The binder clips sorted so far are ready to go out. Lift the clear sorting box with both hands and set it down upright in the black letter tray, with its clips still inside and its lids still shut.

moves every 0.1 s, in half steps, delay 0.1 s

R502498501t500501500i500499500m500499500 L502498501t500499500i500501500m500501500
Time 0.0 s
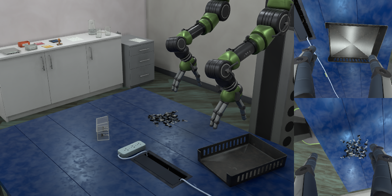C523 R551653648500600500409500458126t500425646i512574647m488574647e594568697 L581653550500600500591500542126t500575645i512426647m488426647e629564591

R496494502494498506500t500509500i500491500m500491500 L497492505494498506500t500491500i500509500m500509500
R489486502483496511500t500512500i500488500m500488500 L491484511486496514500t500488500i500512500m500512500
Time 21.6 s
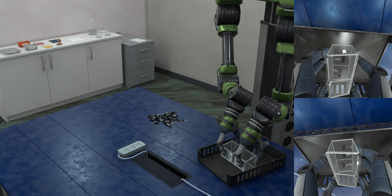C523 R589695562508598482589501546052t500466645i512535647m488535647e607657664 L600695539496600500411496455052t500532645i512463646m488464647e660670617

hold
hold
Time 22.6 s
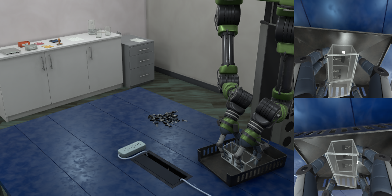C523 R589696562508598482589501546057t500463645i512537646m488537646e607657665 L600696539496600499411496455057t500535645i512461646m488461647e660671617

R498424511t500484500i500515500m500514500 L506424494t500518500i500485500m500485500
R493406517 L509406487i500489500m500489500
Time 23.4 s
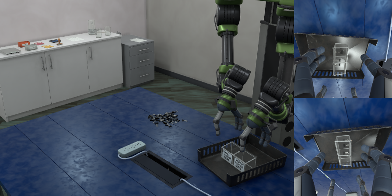C523 R586671568508598482589501545090t500446645i512553646m488553647e606656663 L603671533496600499411496455090t500554645i512447647m488447647e652670602

R494480516
hold
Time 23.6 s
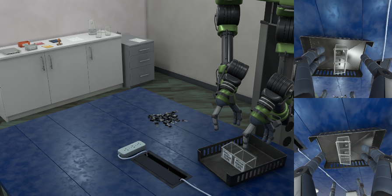C523 R585667571508598482589501545090t500446645i512553646m488553647e605656663 L605667530496600499411496455090t500554645i512447647m488447647e650669597

hold
L502498501
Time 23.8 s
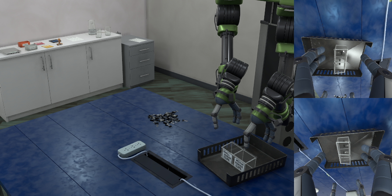C523 R584667571508598482589501546090t500446645i512553646m488553647e605656663 L605666530496600499411496455090t500554645i512447647m488447647e650669596

R501498503
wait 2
R499498504
L499500504
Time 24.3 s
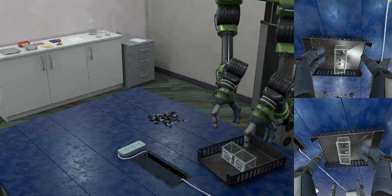C523 R584666571508598482589501545090t500446645i512553646m488553647e605656663 L605666530496600499411496455090t500554645i512447647m488447647e650669596

R499498504
hold
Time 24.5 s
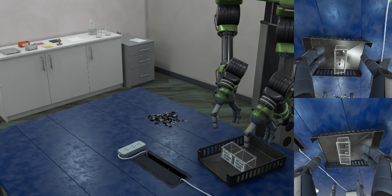C523 R584666572508598482589501545090t500446645i512553646m488553647e605656663 L605666530496600499411496455090t500554645i512447647m488447647e650669596

hold
hold
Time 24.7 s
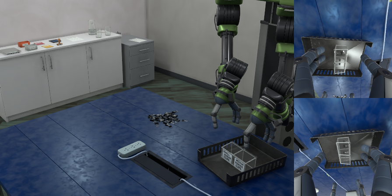C523 R584666572508598482589501545090t500446645i512553646m488553647e605656663 L605666530496600499411496455090t500554645i512447647m488447647e650669597

hold
hold
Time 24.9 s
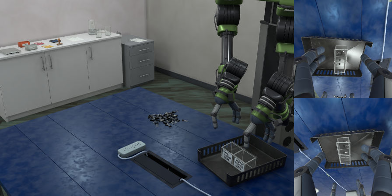C523 R584666572508598482589501545090t500446645i512553646m488553647e605656663 L605666530496600499411496455090t500554645i512447647m488447647e650669597

hold
hold
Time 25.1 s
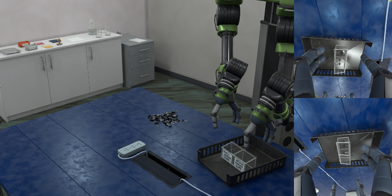C523 R584666572508598482589501545090t500446645i512553646m488553647e605656663 L605666530496600499411496455090t500554645i512447647m488447647e650669597

hold
hold
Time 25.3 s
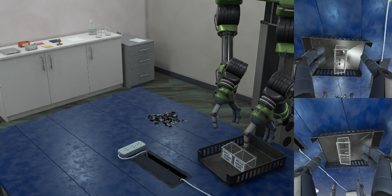C523 R584666572508598482589501545090t500446645i512553646m488553647e605656663 L605666530496600499411496455090t500554645i512447647m488447647e650669597

done
